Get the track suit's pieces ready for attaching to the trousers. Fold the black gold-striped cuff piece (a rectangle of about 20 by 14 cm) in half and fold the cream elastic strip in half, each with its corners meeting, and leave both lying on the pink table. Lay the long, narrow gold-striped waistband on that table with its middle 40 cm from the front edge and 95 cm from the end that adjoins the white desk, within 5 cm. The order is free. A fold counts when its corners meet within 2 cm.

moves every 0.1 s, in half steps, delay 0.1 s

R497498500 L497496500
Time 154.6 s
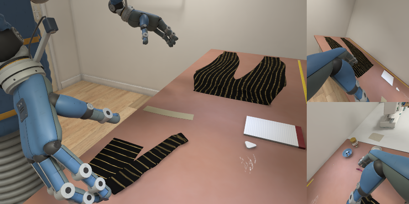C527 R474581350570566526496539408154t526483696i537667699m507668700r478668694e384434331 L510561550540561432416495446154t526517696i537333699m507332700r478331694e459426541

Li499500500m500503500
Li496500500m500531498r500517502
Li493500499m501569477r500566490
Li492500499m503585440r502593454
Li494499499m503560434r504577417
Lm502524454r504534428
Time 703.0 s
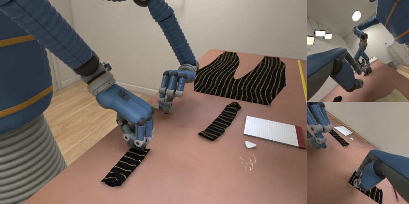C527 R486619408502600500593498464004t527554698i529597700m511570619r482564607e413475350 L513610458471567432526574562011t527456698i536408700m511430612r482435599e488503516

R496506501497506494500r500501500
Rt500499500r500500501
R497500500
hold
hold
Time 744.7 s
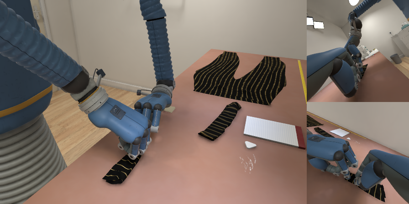C527 R485623402506598520592502461000t527562696i530587698m511572601r482569590e406482333 L488624414482574435520567571000t537430629i533429696m510430620r481435607e486496493

Li501504498
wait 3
R499496499 Li500505498
R499494499t500504499i500498500m500500503r500499503 Li501506497
R499492499t499496500i499505501m500499507r500496510
R497490500t499491501i498510502m500496513r500498510 Li501507497
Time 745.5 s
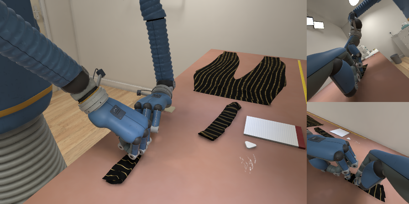C527 R485623402506598520592502461000t527562697i530587698m511572602r482568591e406482333 L488624413482574435520567571000t537429628i533429696m510430620r481435607e486496493

R497488500t499490502i498511502m499499514r500499509
R497488500t500493501i499506501m499500509r500499508 Li501508497
R496486498m500500504 Li501508496
R496484496m500501502 Li501509496
R495480491m500501502
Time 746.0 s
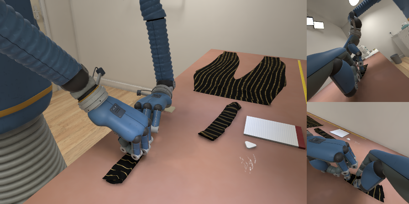C527 R485622402506598520592502461006t526552698i529598700m511570618r482565605e406481332 L488624413482574435520567571000t537429628i533430696m510430620r481435607e486496493

R496474487 Li502509496
R496468481
R497464476
R497466476 Li501509496
R497474479
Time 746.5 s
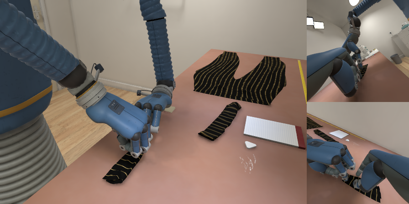C527 R485618400507598520592502461007t527552698i529598700m511570620r482564607e404477331 L489624413482574435520567571000t537429628i534430695m510430620r481435607e486496493

Li501510495
hold
hold
hold
R497496500 L497506503
L497504503
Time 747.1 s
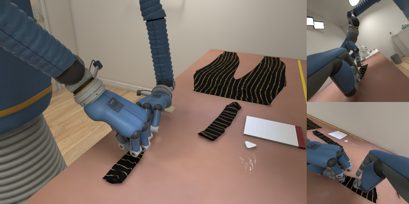C527 R485614397506598520592502461007t527552698i529598700m511570620r482564607e403474329 L488624413482574435520567571000t537429628i533431695m510430620r481435607e486496493

L497502503
L496500501
L496498501i502509496
L494496500
L494496500
L494494500i501509496
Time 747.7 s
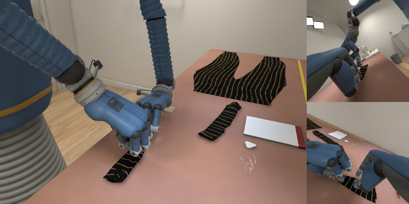C527 R485614397506598520592502461007t527552698i529598700m511570620r482564607e403474329 L488623413482574435520567571000t537429629i534434694m510430620r481435607e486495493

L496490501i501509496
L497484503i500505497
L500480506i501505497
L504476510i498493503
L518478519i497488506
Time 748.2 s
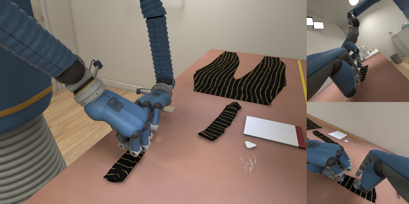C527 R485614397506598520592502461007t527552698i529598700m511570620r482564607e403474329 L488622414482574436520567571000t537430629i534437692m510430620r481435607e486493493

L534480528i498489505
L552486536i499495502
L562488541
L562490541
L552490536
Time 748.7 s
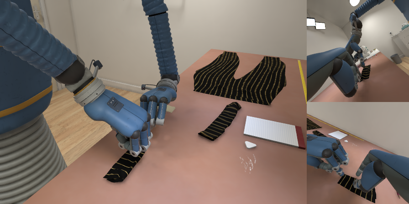C527 R485614397506598520592502461007t527552698i529598700m511570620r482564607e402474329 L495619419482574436521567571000t537430629i532423699m510430620r481435607e487492496

L536492524
L519494512
hold
hold
hold
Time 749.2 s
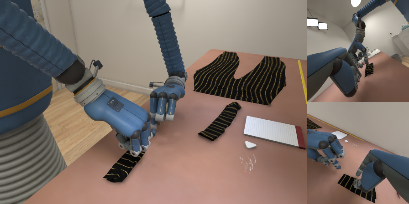C527 R485614397506598520592502461007t527552698i529598700m511570620r482564607e402474329 L502618423481574435521567571000t537430629i532423699m510430620r481435607e487494498

hold
R496488493499496496500 L505494512500502500500
R492478486499490493500 L517492525497504500500
R490460471498482486500 L536488548494506503500i500501500
R489448461497474479500e450496429 L550486566491510503500
R492444450495468474500e435506410 L562484579490510504500
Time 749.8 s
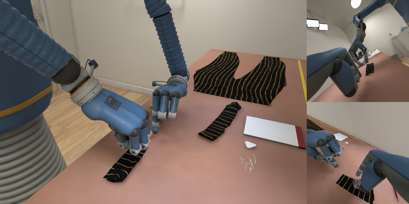C527 R484611395509598520594498466007t527552698i529598700m511570620r482564607e401473326 L505617427480573435522568570000t537430629i532423699m510430620r481435607e487495499

R495448442495464472500e427514404 L568484585490512504500
R502458435497462470500e420532399 L567484587488512505500
R510470431497460470500e417544402 L565486585490510504500
R516480426497460470500e413562403 L552486571491508503500
R518486423497460470500e410578406 L539488557493506501500
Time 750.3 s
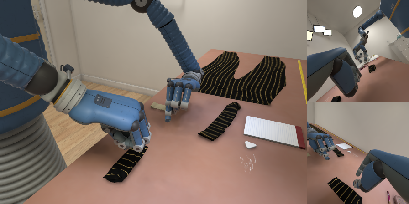C527 R485603386521596520597481487007t527552698i529598700m511570620r482564607e387474309 L517615441472568432525573564000t537430629i532423698m510430620r481435607e487509508

R519488420497462470500e406594410 L521490535
R520488419496462469500
R520492419496464469500
R518494423497466470500
R514496433498472474500
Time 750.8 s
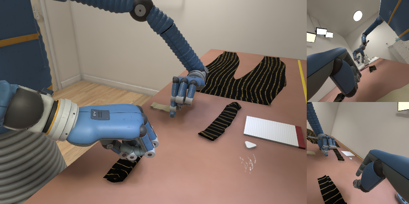C527 R491600371534591524591462515007t527552698i529598700m511570620r482564607e370487293 L522614448470566431526575560000t537430629i532423698m510430620r481435607e485518512

R509498445498480480500
R503500462
L496496501
R497498491502500496500
hold
